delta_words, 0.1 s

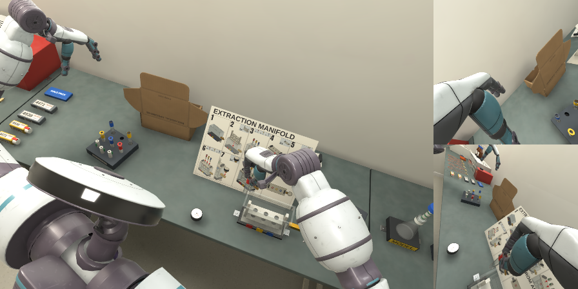R 204 820 568, -3 100 4, -41 -5 91, 1, tips 22 42 153, 24 72 155, 9 56 79. L -436 742 986, 0 100 0, -62 0 -79, 119, tips 21 14 152, 30 -130 154, 6 -130 154. Camera 1063, 8 76 65, 99 -11 0

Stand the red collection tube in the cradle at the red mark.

R right 37 down 1 near 19 tipaway 0 close 1t504518494i502484494m500500500 L right 0 tipaway 0
